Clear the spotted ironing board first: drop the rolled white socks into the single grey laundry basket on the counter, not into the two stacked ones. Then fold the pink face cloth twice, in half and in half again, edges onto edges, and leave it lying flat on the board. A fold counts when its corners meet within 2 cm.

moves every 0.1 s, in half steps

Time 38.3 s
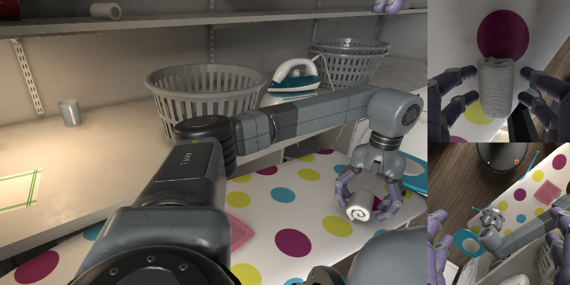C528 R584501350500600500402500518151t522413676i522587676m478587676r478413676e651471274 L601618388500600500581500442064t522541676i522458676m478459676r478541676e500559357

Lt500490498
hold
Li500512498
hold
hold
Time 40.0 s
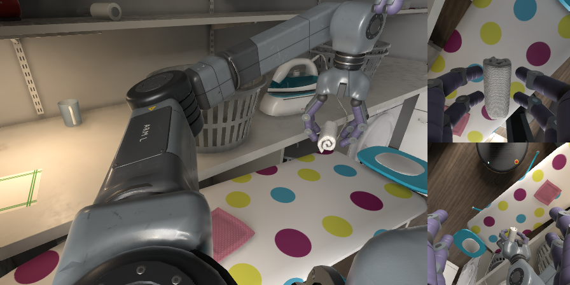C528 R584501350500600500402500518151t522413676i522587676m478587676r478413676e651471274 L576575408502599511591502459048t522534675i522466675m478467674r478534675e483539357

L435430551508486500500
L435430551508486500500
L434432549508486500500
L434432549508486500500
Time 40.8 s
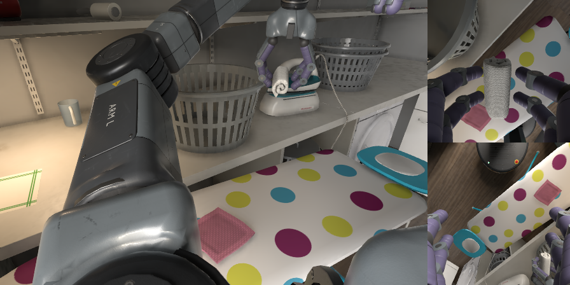C528 R583501350500600500402500518151t522413676i522587676m478587676r478413676e651471274 L548546429501598522598504479048t522534675i522467675m478467674r478534675e473526353

L428448556509486498500
L423460559509486498500
L419474562509486498500
L416484563509488498500
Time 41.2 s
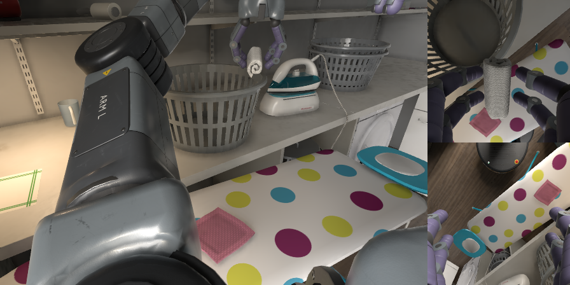C528 R583501350500600500402500518151t522413676i522587676m478587676r478413676e651471274 L529535444500596528600503491048t522534675i522467675m478467674r478534675e472521351

L416492565507488495500
L416498565507488495500
L416502565509490498500
L418508566509490498500
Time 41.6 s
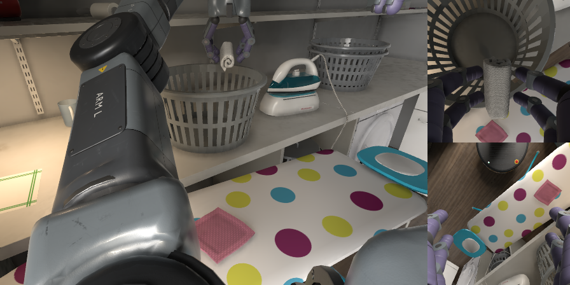C528 R583501350500600500402500518151t522413676i522587676m478587676r478413676e651471274 L511534458501595532600499500048t522534675i522467675m478467674r478534675e471520351

L424524565509490498500
L435540561507490497500
L453560555506492499500
L469578546
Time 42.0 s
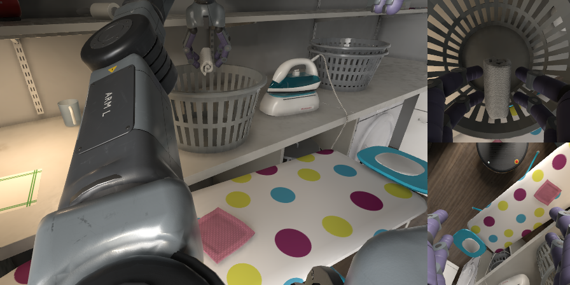C528 R583501350500600500402500518151t522413676i522587676m478587676r478413676e651471274 L496543472500593536600497507048t522534675i522467675m478467674r478534675e474521352

L483590537504498501500
L495592530
L500592527
L501592525
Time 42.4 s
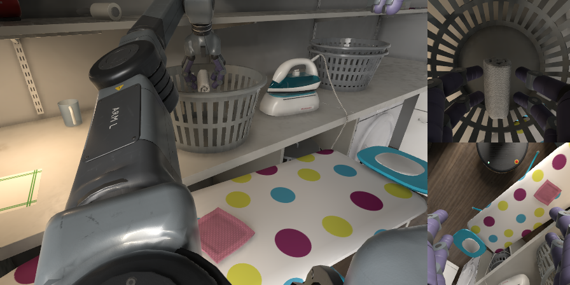C528 R583501350500600500402500518151t522413676i522587676m478587676r478413676e651471274 L493563479500593537600497508048t522534675i522467675m478467674r478534675e474530354

L501592523500500500500
L501590523
L502578521
L500562516
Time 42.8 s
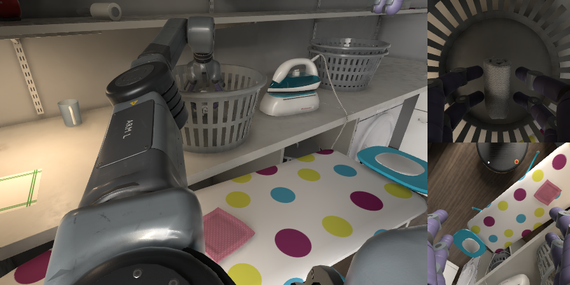C528 R583501350500600500402500518151t522413676i522587676m478587676r478413676e651471274 L494581483499593537600497508048t522534675i522467675m478467674r478534675e478537356

L500532508
L502510500
hold
hold
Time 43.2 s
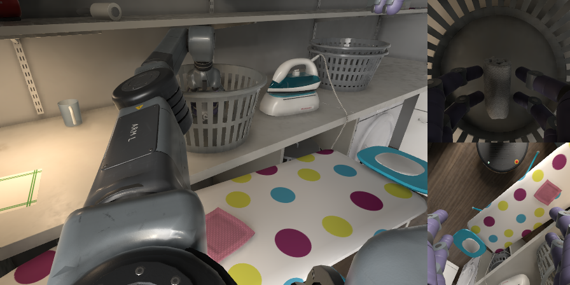C528 R583501350500600500402500518151t522413676i522587676m478587676r478413676e651471274 L494587485499593537600497508048t522534675i522467675m478467674r478534675e479539356

L500498500
hold
Lt500499500i500503500m500503500r500496500
Lt500501500i500501500m500501500r500499500
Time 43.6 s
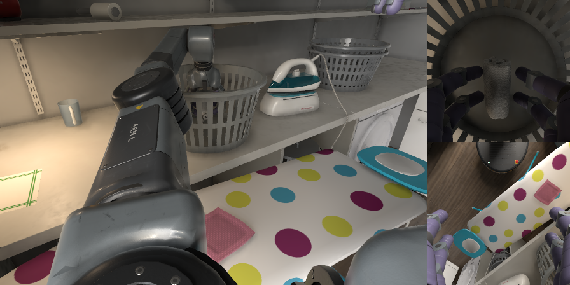C528 R583501350500600500402500518151t522413676i522587676m478587676r478413676e651471274 L494587485500593537600497508048t522534675i522466675m478467675r478534675e479539356

Lt500502500i500498500m500498500r500501500
Lt500503500i500497500m500497500r500503500
Lt500504500i500496500m500496500r500504500
Lt500506500i500493500m500493500r500507500
Lt500505501i500494501m500493501
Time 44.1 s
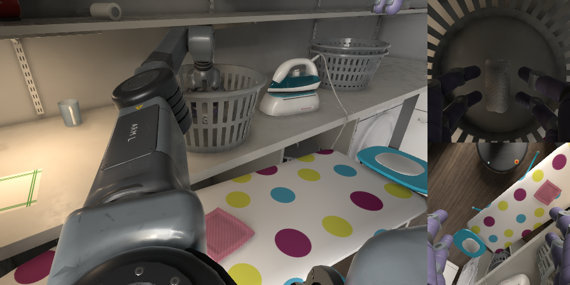C528 R583501350500600500402500518151t522413676i522587676m478587676r478413676e651471274 L494587485500593537600497508058t522539675i522462675m478463675r478539675e479539356

Lt500504501i500495501r500505501
Li500497501m500497501
Lt500501500
Lt500501500m500499500
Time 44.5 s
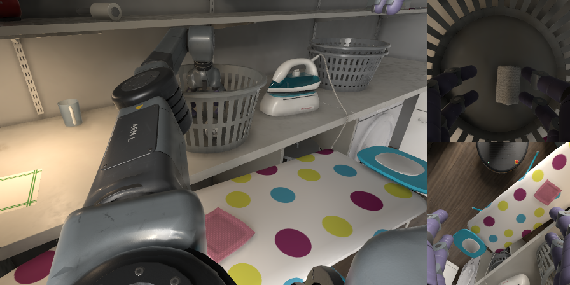C528 R583501350500600500402500518151t522413676i522587676m478587676r478413676e651471274 L494587485500593537600497508066t522543676i522457676m478457676r478544676e479539356

hold
hold
hold
L500472492t500497500i500503500m500503500r500497500
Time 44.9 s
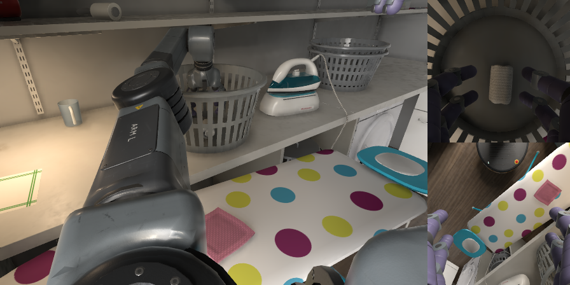C528 R583501350500600500402500518151t522413676i522587676m478587676r478413676e651471274 L494587485500593537600497508067t522543676i522457676m478457676r478544676e479539356

L500440482t500495500i500505500m500505500r500495500
L500416473i500505500r500495500
L499406469t500496500i500505500m500505500r500495500
L501398469t500497500i500505499m500505499r500495499
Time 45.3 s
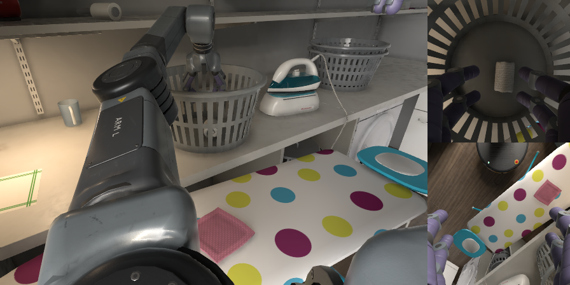C528 R583501350500600500402500518151t522413676i522587676m478587676r478413676e651471274 L493570480499593538600497508058t522539676i522462676m478461676r478539676e472533354

L503400468i500502500m500502500r500498500
L503406458498498500500t500496499i500506499m500506499r500494499
L502412447496492499500t500499500i500499500m500499500r500500501
L505428430493488496500t500501500
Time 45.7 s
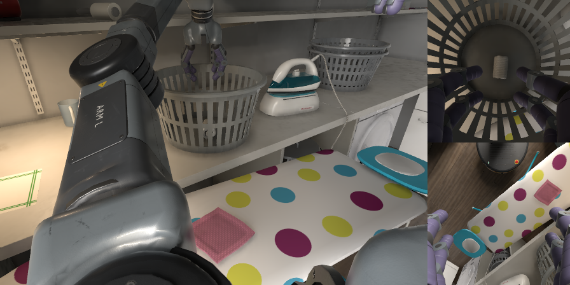C528 R584501350500600500402500518151t522413676i522587676m478587676r478413676e651471274 L494549471499593537599497510050t522535675i522466675m478466675r478534675e467526351

L509448414491482494500t500502501
L511472404489478493500r500501500e445510480
L512490400485476493500
L512500398485474493500
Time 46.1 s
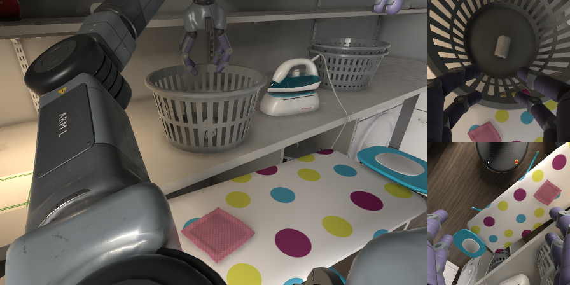C528 R583501350500600500402500518151t522413676i522587676m478587676r478413676e651471274 L496542450498595531596494526054t522537676i522464676m478463675r478536676e455527346

L513504396485474493500
L515516397485474495500
L514528401485476495500e455510472
L513542407485480495500e451512464
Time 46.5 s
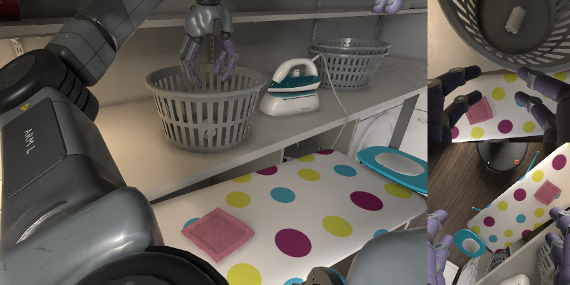C528 R583501350500600500402500518151t522413676i522587676m478587676r478413676e651471274 L499545428497598522589493544054t522537676i522464676m478463675r478536676e444530339

L512554410487484495500
L510566418489486495500
L509574424489488495500
L510576426488490497500
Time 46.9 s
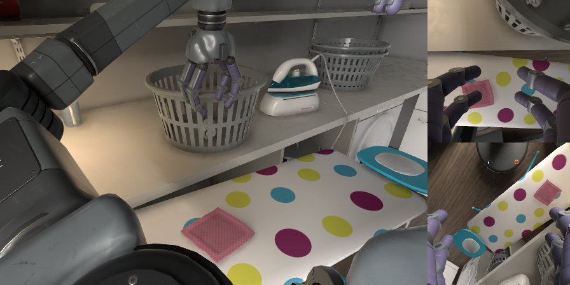C528 R583501350500600500402500518151t522413676i522587676m478587676r478413676e651471274 L501558409498599515584494555054t522537676i522464676m478463675r478536676e434536332

L510576426488490497500
L510576426490488498500
L511576425490488498500
L510576426491490496500
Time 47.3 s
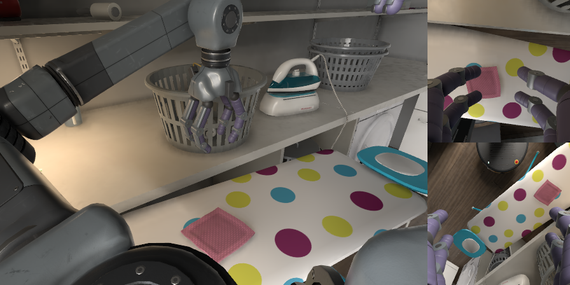C528 R583501350500600500402500518151t522413676i522587676m478587676r478413676e651471274 L503574392498600509578496562054t522537676i522464676m478463675r478536676e426542324

L510576426491490496500
L510574428490490498500
L509572430490490498500
L508562438492492498500
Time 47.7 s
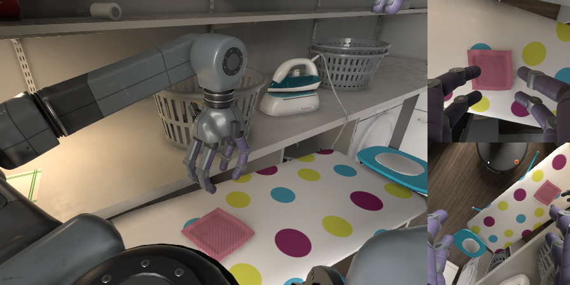C528 R583501350500600500402500518151t522413676i522587676m478587676r478413676e651471274 L506591376499600503573499568054t522537676i522464676m478463675r478536676e421546316

L507548450494494499500
L504526472
L500508492498498500500
hold
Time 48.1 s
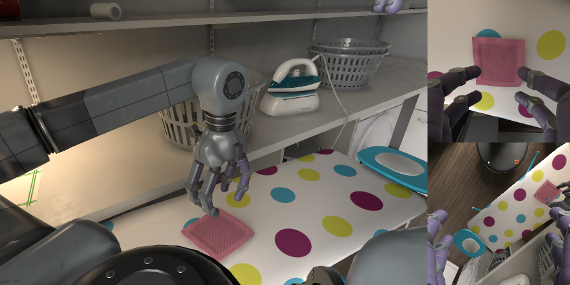C528 R583501350500600500402500518151t522413676i522587676m478587676r478413676e651471274 L506598369500600500571500570054t522537676i522464676m478463675r478536676e419547312

hold
L500522502
L496546501500498500500
L494560501
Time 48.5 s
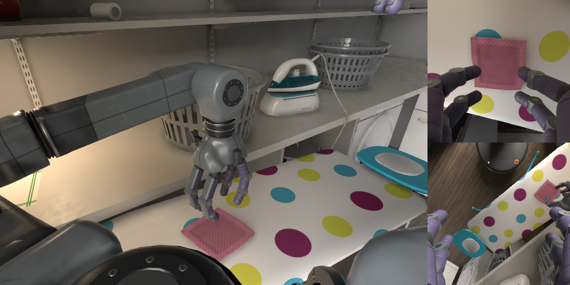C528 R584501350500600500402500518151t522413676i522587676m478587676r478413676e651471274 L506603370500600500571500571054t522537676i522464676m478463675r478536676e418548312

L494564501500498498500
L496560499
L496550499500498500500
L498538500
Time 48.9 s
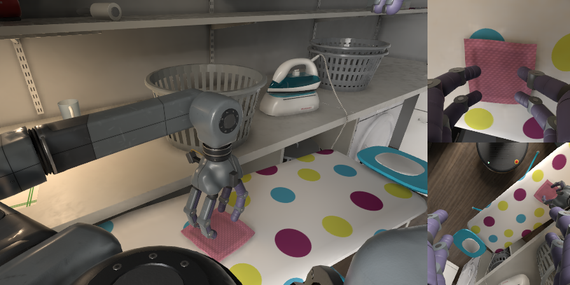C528 R583501350500600500402500518151t522413676i522587676m478587676r478413676e651471274 L505616370500600499570500572054t522537676i522464676m478463675r478536676e417550310

L500528500
L500526500
L500524500
L500514500
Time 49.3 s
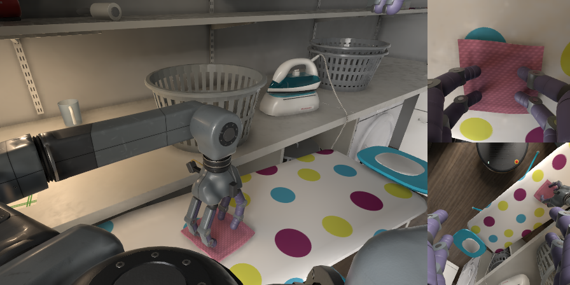C528 R583501350500600500402500518151t522413676i522587676m478587676r478413676e651471274 L505621370500600499569500572054t522537676i522464676m478463675r478536676e418551310

hold
Lm500500501
hold
Lt500495500i500503501m500504501r500496500
Li500504501m500505500r500495500
Lt500495500m500505500
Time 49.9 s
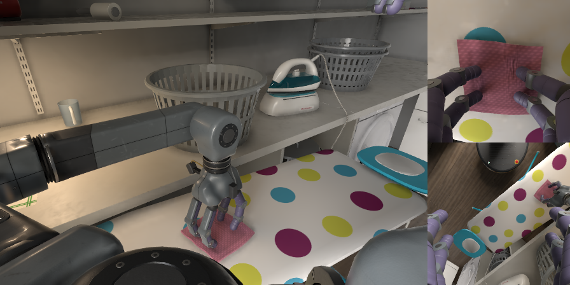C528 R583501350500600500402500518151t522413676i522587676m478587676r478413676e651471274 L505622370500600500569500572050t522533676i522465676m478465676r478534676e418551310

Lt500495500i500505500m500506500r500495500
Lt500495500i500506500m500505500r500495500
Lt500495500i500506500m500505500r500495500
Lt500495500i500506500m500506500r500495500
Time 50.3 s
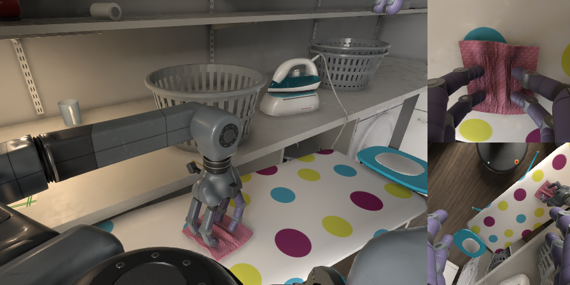C528 R583501350500600500402500518151t522413676i522587676m478587676r478413676e651471274 L505622370500600500569500572039t522528676i522470676m478470676r478529676e418551310

Lt500495500i500506500r500495500
Lt500495500i500506500m500505500r500495500
Lt500495500i500506500m500505500r500495500
Lt500495500i500506500m500505500r500495500
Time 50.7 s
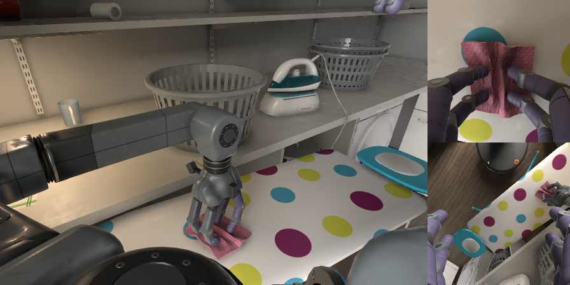C528 R583501350500600500402500518151t522413676i522587676m478587676r478413676e651471274 L505622370500600500569500572027t522522676i522476676m478476676r478524676e418551310

Lt500495500i500505500m500505500r500495500
Lt500495500i500505500m500505500r500495500
Lt500495500i500505500m500505500r500495500
Lt500495500i500505500m500505500r500495500
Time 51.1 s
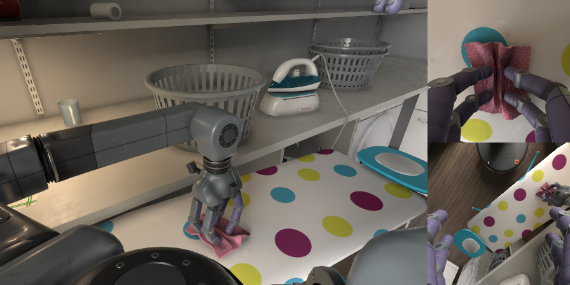C528 R583501350500600500402500518151t522413676i522587676m478587676r478413676e651471274 L505622370500600500569500572016t522516676i522481676m478481676r478518676e418551310

Lt500495500i500505500m500505500r500495500
Lt500495500i500505500m500506500r500495500
Lt500494500i500506500m500506500r500495500
Lt500494500i500506500m500506500r500495500
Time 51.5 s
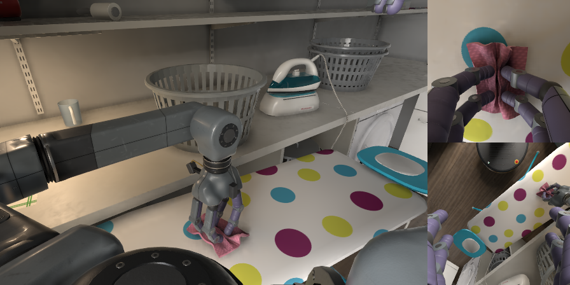C528 R583501350500600500402500518151t522413676i522587676m478587676r478413676e651471274 L505622370500600500569500572008t522512677i522484677m478485677r478514676e418551310

Lt500493499i500507499m500507499r500494500
L498506500500500500500t500498499i500503499m500508499r500494500
Lm500509498r500493499
Lt500496498i500506498m500505498r500496498
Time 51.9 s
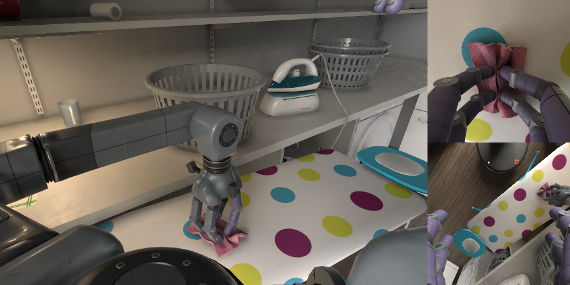C528 R584501350500600500402500518151t522413676i522587676m478587676r478413676e651471274 L505621370500600500569500572006t522511677i522485677m478487678r478512678e417551310

Lt500492497i500510496m500509496r500491496
Lt500489496i500514495m500513494r500488494
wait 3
L500500500e503492505
L502480500495500505500
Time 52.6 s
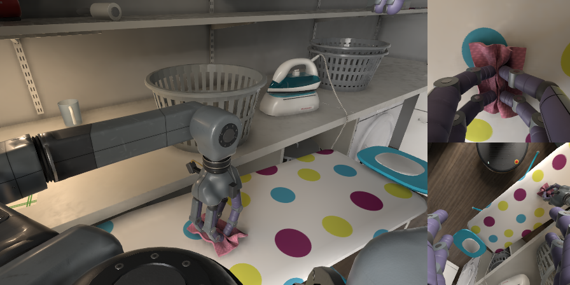C528 R584501350500600500402500518151t522413676i522587676m478587676r478413676e651471274 L505622370500600500569500572004t522509677i522486677m478488677r478511676e417550310

L502456502490500510500
L502440500487500513500
L498440498484500517500
L492458490479500520500
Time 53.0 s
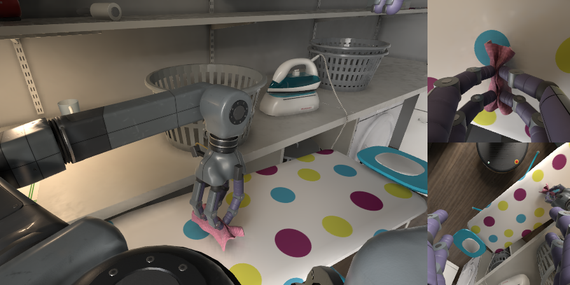C528 R583501350500600500402500518151t522413676i522587676m478587676r478413676e651471274 L504610369491599490569513571004t522508677i522485677m478488677r478511676e422549318

L485478484474500523500
L480492479474500525500
L484498482474500525500e532498540
L497508495476500523500i500514494e542478550
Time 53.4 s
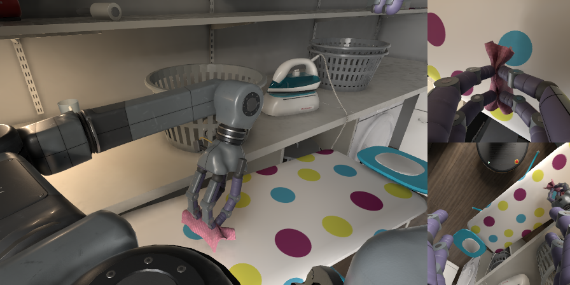C528 R583501350500600500402500518151t522413676i522587676m478587676r478413676e651471274 L500607365474592472564538567004t522507676i522485678m478488677r478510676e428549326

Re498500500 L512518511479502520500e551464556
L526526528486502515500e559464556
L540530540494500509500t500493497e564470555
L545526545e559468546
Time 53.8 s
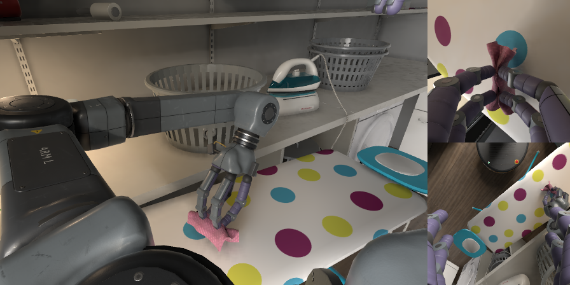C528 R584501350500600500402500518151t522413676i522587676m478587676r478413676e650471274 L505612370463585462559553561003t522507676i522485678m478487677r478510676e441542339

L545520547500500500500e559464540
L543518545e560468536
L542516542e555480531
L536518539e546496525
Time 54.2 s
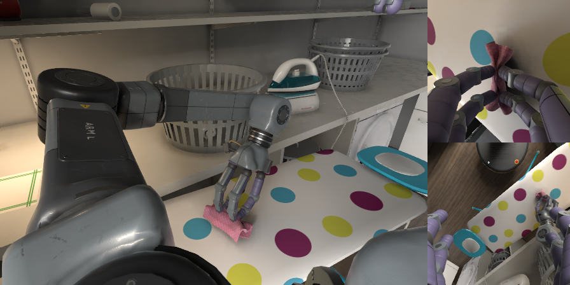C528 R583501350500600500402500518151t522413676i522587676m478587676r478413676e651471274 L515616380463584461558554561003t522507676i522485678m478487677r478510676e454536347

L533518534e542506522
L526518528
L520516521
L510510510
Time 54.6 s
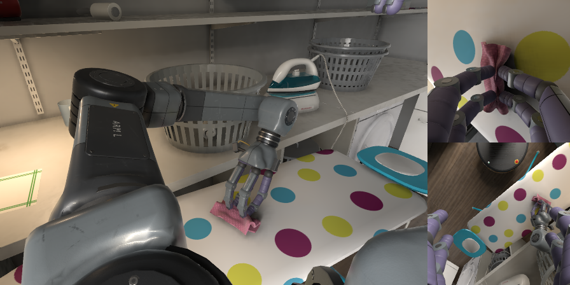C528 R584501350500600500402500518151t522413676i522587676m478587676r478413676e651471274 L521620387463584461559554561003t522507676i522485678m478487677r478510676e462538351

hold
hold
hold
hold
